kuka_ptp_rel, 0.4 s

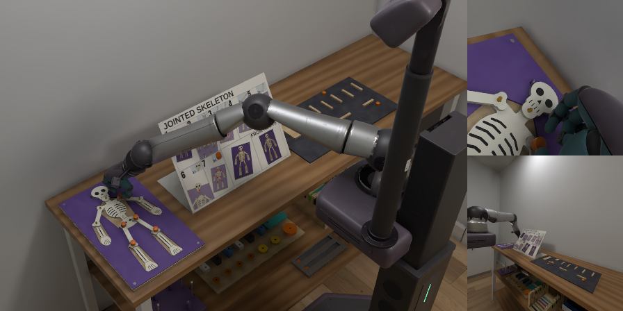R joints -28 85 38 37 106 -40 -127, 668 466 31, -1 -2 -100, 95 32 -2, 9, tips 18 30 106, 18 64 108, 7 43 74, -10 40 66, -21 39 59. Torso joints 738. Base. Camera -560 1057 1364, 57 -49 -66, -65 -76 0

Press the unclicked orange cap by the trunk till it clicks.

PTP_REL {A1 0.80, A2 -1.25, A3 -0.27, A4 2.27, A5 -0.61, A6 1.39, A7 1.88}
